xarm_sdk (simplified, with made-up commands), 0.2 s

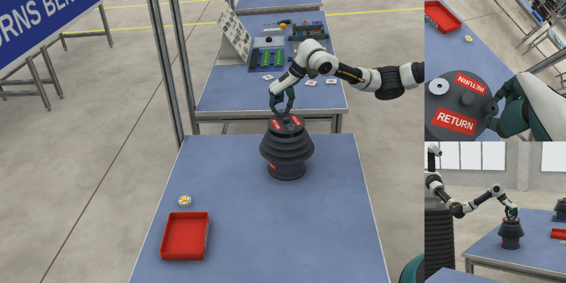R 530 -565 225, -1 -1 -100, 90 -44 -1, 12, tips 16 29 124, 16 66 125, 6 44 64, -10 41 57, -22 41 52. Base. Camera 1222 419 923, -32 -77 -56, -88 46 -12
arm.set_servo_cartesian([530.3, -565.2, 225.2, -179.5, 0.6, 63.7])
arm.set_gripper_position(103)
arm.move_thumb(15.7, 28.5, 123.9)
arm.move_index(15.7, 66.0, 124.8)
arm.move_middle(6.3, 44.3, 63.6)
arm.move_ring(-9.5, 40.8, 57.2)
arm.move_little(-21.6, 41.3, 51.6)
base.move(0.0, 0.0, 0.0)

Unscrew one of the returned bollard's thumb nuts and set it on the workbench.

arm.set_servo_cartesian([531.1, -565.3, 225.3, -179.8, 0.0, 89.8])
arm.set_gripper_position(0)
arm.move_thumb(16.5, 41.1, 120.6)
arm.move_index(17.4, 53.7, 121.6)
arm.move_middle(6.3, 44.7, 63.1)
arm.move_ring(-10.1, 41.3, 56.9)
arm.move_little(-21.2, 41.3, 51.8)
base.move(0.1, 0.0, 0.0)
